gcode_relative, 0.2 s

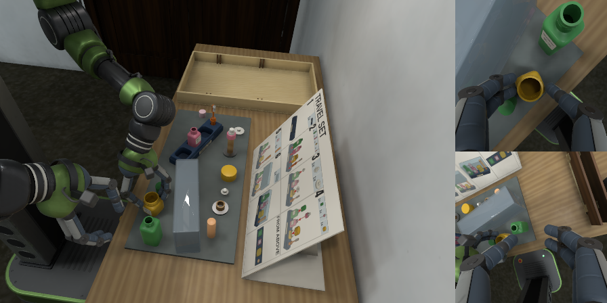R 419 -278 205, 41 11 -90, -21 -95 -22, 40, tips 0 -29 146, 12 28 147, -12 28 146. L 430 -121 60, 21 -23 -95, -79 -61 -3, 42, tips 0 30 145, 12 -30 147, -12 -30 146. Base. Camera 653 -553 713, -5 69 -72, 99 13 5

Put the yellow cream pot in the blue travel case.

T1 G91 G1 X0.0 Y0.0 Z0.0 A0.0 B0.0 C0.0 S39.3
T2 G91 G1 X0.0 Y0.0 Z0.0 A0.0 B0.0 C0.0 S41.2
T2 M100 (thumb) 0.0 -1.5 -0.1
T2 M100 (index) 0.0 2.4 0.2
T2 M100 (middle) 0.0 2.2 0.6
